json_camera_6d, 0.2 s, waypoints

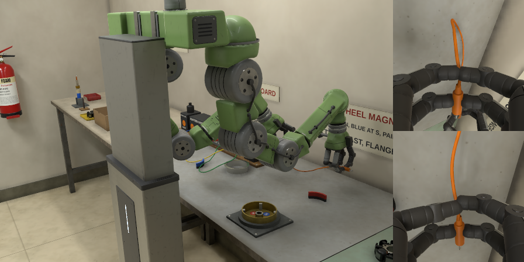R 509 138 1461, 16 93 33, 79 -32 52, 0, tips 15 -2 128, 18 5 132, -18 11 129, -18 -10 129. L 350 61 1571, 62 73 28, 62 -68 39, 0, tips 18 5 128, 18 -4 129, -18 -11 128, -18 10 128. Base. Camera 673, -5 -95 -30
{"right": {"position": [0.509, 0.138, 1.461], "rotation": [-0.593, -0.171, 0.787, 0.788, -0.323, 0.523], "gripper": 0.000, "thumb": [0.015, -0.002, 0.128], "index": [0.018, 0.005, 0.132], "middle": [-0.018, 0.011, 0.129], "ring": [-0.018, -0.010, 0.129]}, "left": {"position": [0.350, 0.061, 1.571], "rotation": [-0.477, 0.068, 0.876, 0.624, -0.676, 0.392], "gripper": 0.000, "thumb": [0.018, 0.005, 0.128], "index": [0.018, -0.004, 0.129], "middle": [-0.018, -0.011, 0.128], "ring": [-0.018, 0.010, 0.128]}, "base": [0.000, 0.000, 0.000]}

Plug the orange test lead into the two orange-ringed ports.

{"right": {"position": [0.480, 0.104, 1.437], "rotation": [-0.799, 0.045, 0.600, 0.519, -0.454, 0.724], "gripper": 0.000, "thumb": [0.019, 0.021, 0.106], "index": [0.018, -0.034, 0.089], "middle": [-0.018, -0.027, 0.094], "ring": [-0.018, 0.027, 0.095]}, "left": {"position": [0.325, 0.040, 1.577], "rotation": [-0.598, 0.190, 0.779, 0.487, -0.685, 0.542], "gripper": 0.000, "thumb": [0.018, -0.018, 0.108], "index": [0.018, 0.029, 0.094], "middle": [-0.018, 0.023, 0.098], "ring": [-0.018, -0.025, 0.096]}, "base": [0.000, 0.000, 0.000]}
